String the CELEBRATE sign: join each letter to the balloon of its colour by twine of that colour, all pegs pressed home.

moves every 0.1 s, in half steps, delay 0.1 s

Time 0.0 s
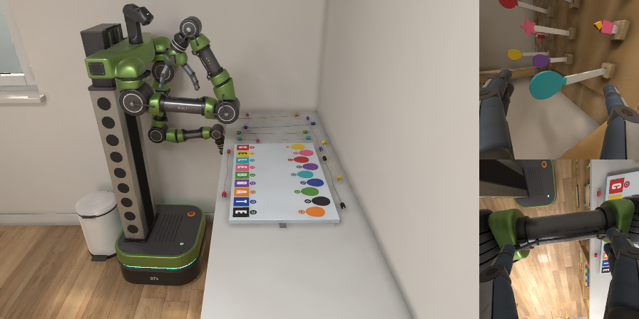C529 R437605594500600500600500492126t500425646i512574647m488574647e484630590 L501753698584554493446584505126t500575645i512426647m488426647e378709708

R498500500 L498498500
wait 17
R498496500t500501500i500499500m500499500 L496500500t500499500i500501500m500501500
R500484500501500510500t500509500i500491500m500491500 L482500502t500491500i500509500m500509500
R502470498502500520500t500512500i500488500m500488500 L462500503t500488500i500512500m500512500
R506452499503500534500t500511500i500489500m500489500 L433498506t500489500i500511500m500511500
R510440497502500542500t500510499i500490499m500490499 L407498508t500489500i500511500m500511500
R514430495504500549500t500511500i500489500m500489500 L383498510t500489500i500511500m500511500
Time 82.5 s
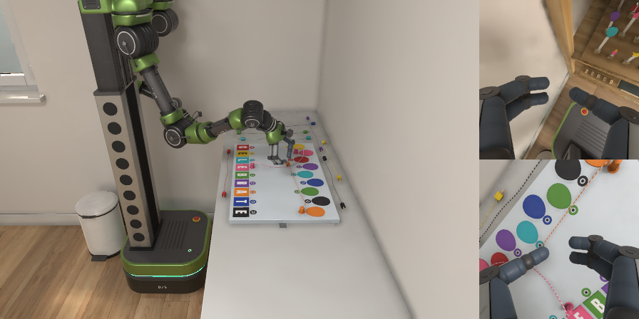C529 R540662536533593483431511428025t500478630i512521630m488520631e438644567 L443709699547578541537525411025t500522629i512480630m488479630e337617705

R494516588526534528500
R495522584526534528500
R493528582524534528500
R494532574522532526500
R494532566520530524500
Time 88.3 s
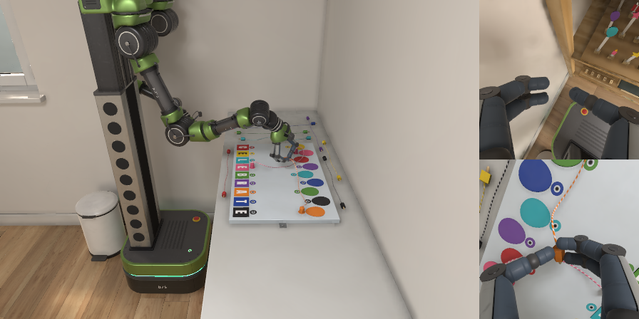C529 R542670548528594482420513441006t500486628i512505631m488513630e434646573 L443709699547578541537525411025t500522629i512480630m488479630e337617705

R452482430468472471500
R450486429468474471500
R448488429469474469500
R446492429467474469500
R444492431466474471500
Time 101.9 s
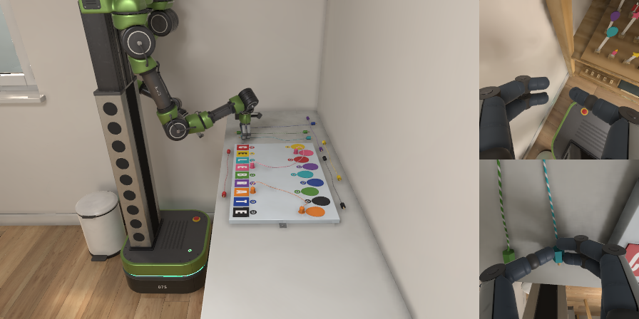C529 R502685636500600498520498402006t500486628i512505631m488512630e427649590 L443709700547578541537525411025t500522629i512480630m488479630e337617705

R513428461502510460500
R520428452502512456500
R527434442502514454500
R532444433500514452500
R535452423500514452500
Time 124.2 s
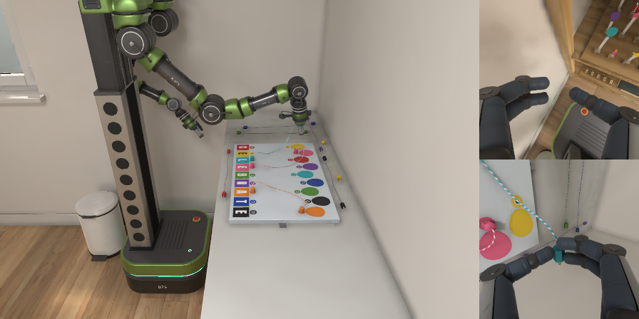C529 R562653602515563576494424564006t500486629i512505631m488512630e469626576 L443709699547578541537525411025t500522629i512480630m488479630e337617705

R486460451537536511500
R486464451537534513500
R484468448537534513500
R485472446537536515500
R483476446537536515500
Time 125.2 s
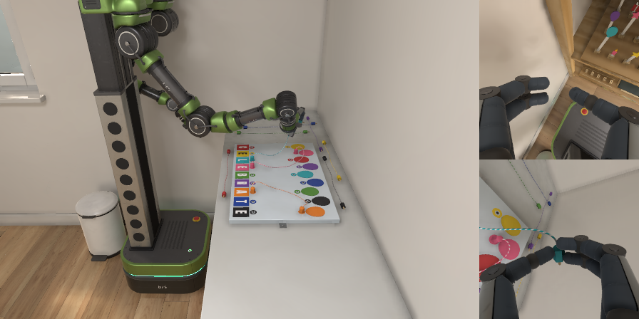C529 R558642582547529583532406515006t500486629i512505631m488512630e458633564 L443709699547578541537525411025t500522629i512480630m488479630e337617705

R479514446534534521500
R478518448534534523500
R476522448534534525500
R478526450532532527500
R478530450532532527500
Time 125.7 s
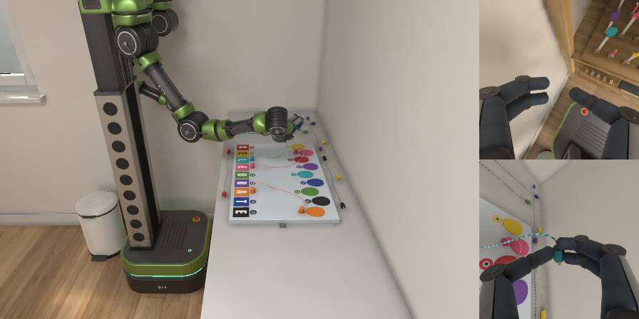C529 R554645571562519576547413484006t500486629i512505631m488512630e450637561 L443709699547578541537525411025t500522629i512480630m488479630e337617705

R480532452532530527500
R482536454532530529500
R484538456531530531500
R488540459531530531500
R491542461531528533500
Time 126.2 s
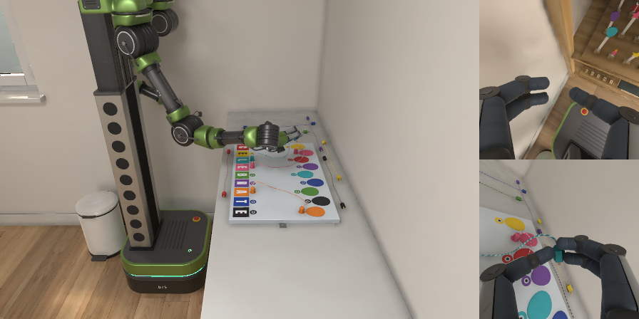C529 R551651563572517567555427459006t500486629i512505631m488512630e446639559 L443709699547578541537525411025t500522629i512480630m488479630e337617705

R493546463531528533500
R495548465529528533500
R499550468529528533500
R503550470529526535500
R504550472531526535500
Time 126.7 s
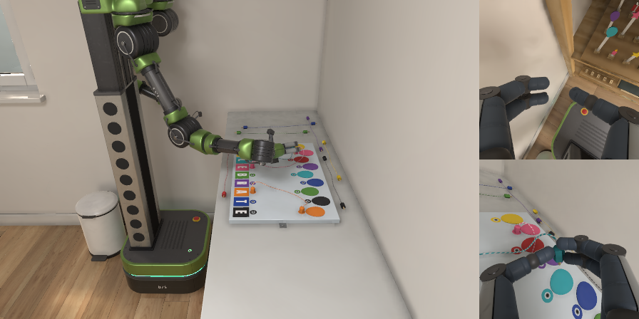C529 R551662554580522555558454433006t500486629i512505631m488512630e443640558 L443709699547578541537525411025t500522629i512480630m488479630e337617705

R506548474531526535500
R506548478529524535500
R506544480525522532500
R503538484522518528500
R503530488518516522500
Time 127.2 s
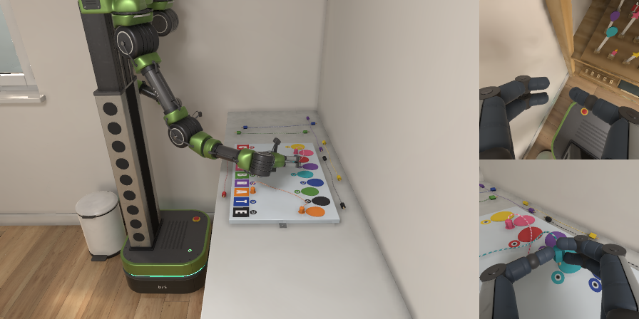C529 R552671550583530548555480419006t500486629i512505631m488512630e444639556 L443709699547578541537525411025t500522629i512480630m488479630e337617705

R501520492513510515500
R500512496507506509500
hold
hold
hold
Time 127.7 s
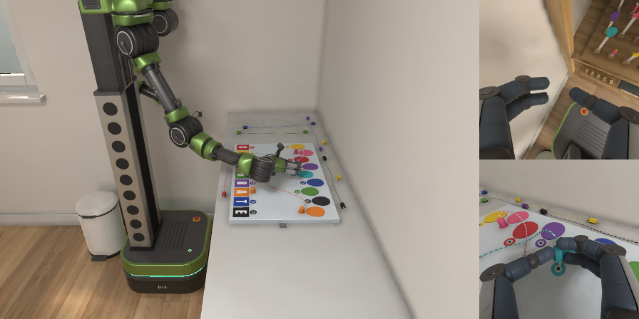C529 R553675548582535545550492414006t500486629i512505631m488512630e445638555 L443709699547578541537525411025t500522629i512480630m488479630e337617705

R498498502
hold
hold
hold
R498498504
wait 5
R496506500502502500500
R494514499
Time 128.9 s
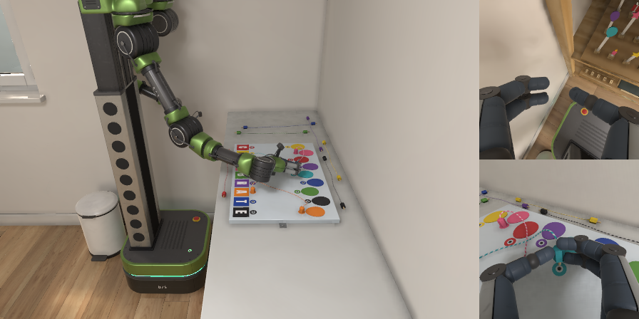C529 R553675548582535545550492414006t500486629i512505631m488512630e445638555 L443709699547578541537525411025t500522629i512480630m488479630e337617705

R496520500504502500500
R500518502
R504514504
R504512504
R502508504
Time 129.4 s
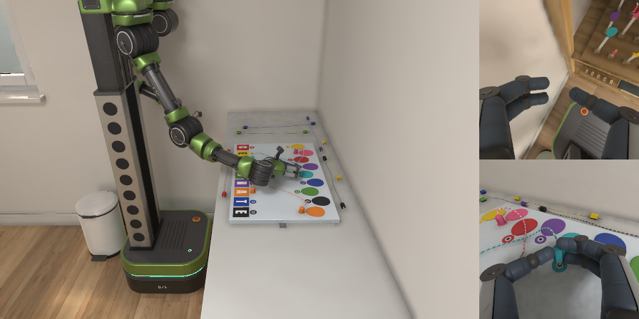C529 R553679548583534545549494413006t500486629i512505631m488512630e446638555 L443709699547578541537525411025t500522629i512480630m488479630e337617705

R500506502
R494504499
R490504495
R487506493t500501500i500499500
R485506493m500499500
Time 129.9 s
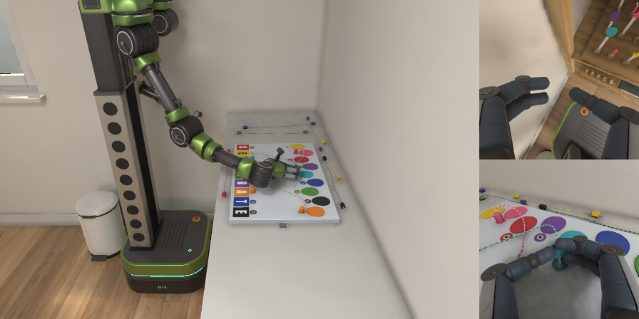C529 R552680548583534545549494413004t500487629i512503630m488512630e446638555 L443709699547578541537525411025t500522629i512480630m488479630e337617705

R486506495t500502501i500501501m500497501
R490506497t500504501m500496501
R494504499t500504501m500496501
R496504500t500505500m500495500
Rt500501500m500499500
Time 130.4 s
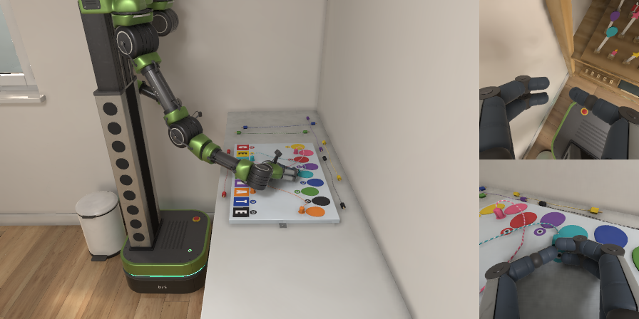C529 R550682547583534545549494413000t500490630i512504631m488508631e445638554 L443709699547578541537525411025t500522629i512480630m488479630e337617705

Rt500502499i500498499m500498499
Rt500504497i500497498m500497498
hold
R498488502t500501499i500499499m500499499
R498470502t500494500i500507500m500506500
R500454502t500487502i500515501m500513501
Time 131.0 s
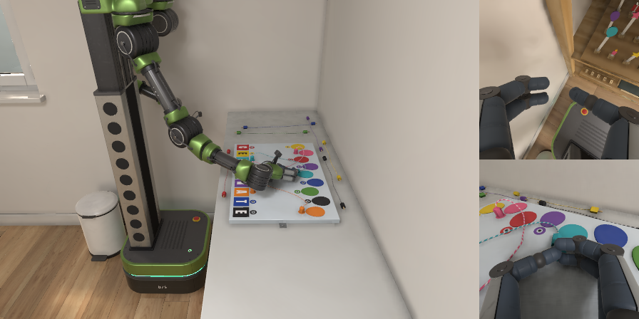C529 R550682547583534545549494413000t500494628i512503630m488505630e445638554 L443709699547578541537525411025t500522629i512480630m488479630e337617705

R500442500t500486502i500517501m500514501
R500438500
R498438500t500495500i500506500
R498448502
R498466502m500501500
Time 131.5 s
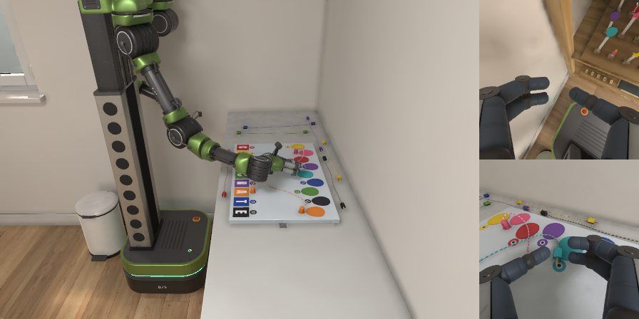C529 R550672547583534544549494413023t500479630i512520631m488519631e443639556 L443709699547578541537525411025t500522629i512480630m488479630e337617705

hold
hold
hold
hold
B500498500
B501492500
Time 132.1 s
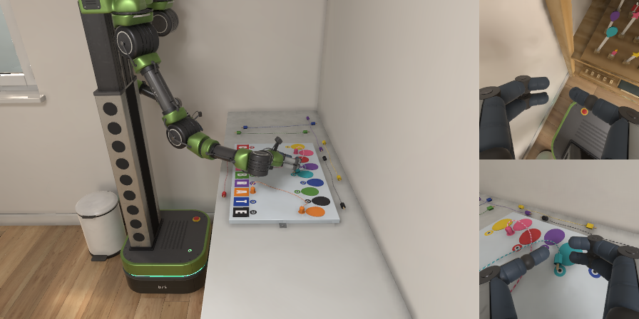C529 R550668547583534545549494413024t500479630i512520631m488520631e442640556 L443709699547578541537525411025t500522629i512480630m488479630e337617705

B503483500
B505473500
B506464500
B508455500
B509448500
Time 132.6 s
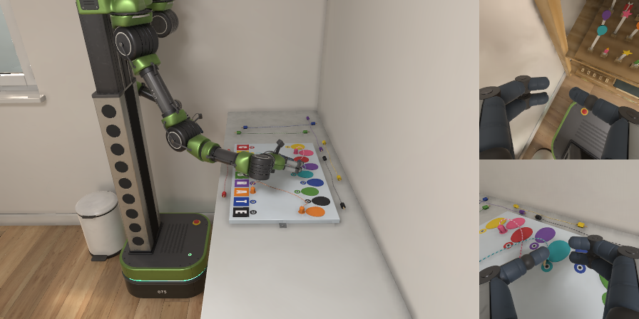C529 R552668535583534544549494413024t500479630i512520631m488520631e444640541 L444709688547578541537524410025t500522629i512480630m488479630e339617691

B510443500
B510439500
B511435500
B512432500
B512431500
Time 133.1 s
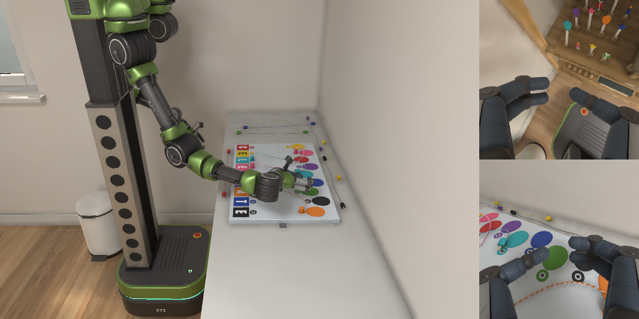C529 R556668507583534545549494413024t500479630i512520631m488520631e448640516 L448709660547578541537524411025t500522629i512480630m488479630e342617665

B512431500
B511433500
B511436500
B510441500
B510446501
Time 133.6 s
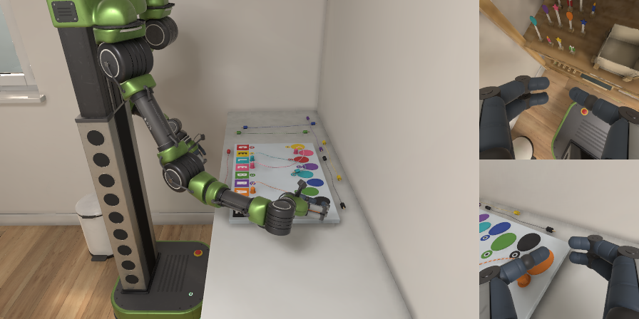C529 R561668468583534545549494413024t500479630i512520631m488520631e453640475 L453709621547578541537525411025t500522629i512480630m488479630e348617624

B508453501
B507460500
B505468499
B504477500
B502487500
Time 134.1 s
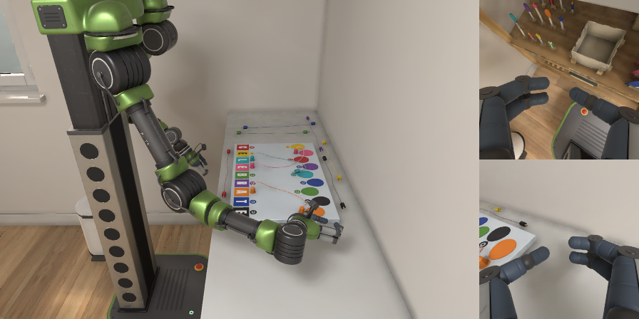C529 R564668447583534545549494413024t500479630i512520631m488520631e456640455 L456709599547578541537525411025t500522629i512480630m488479630e351617605

hold
hold
hold
hold
hold
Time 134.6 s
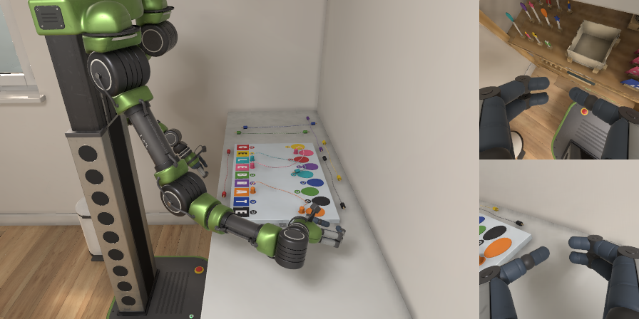C529 R564668446583534545549494413024t500479630i512520631m488520631e456640454 L456709598547578541537524411025t500522629i512480630m488479630e351617604

hold
hold
hold
hold
R498492528495500506500
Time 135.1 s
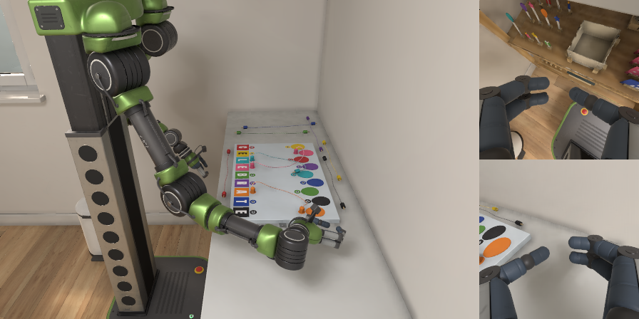C529 R564668445583534545549494413024t500479630i512520631m488520631e456640454 L457709597547578541537525411025t500522629i512480630m488479630e351617603

R495488556493498513500
R494480594486498521500
R489476620484498527500
R490476638481498530500
R489480646479498532500
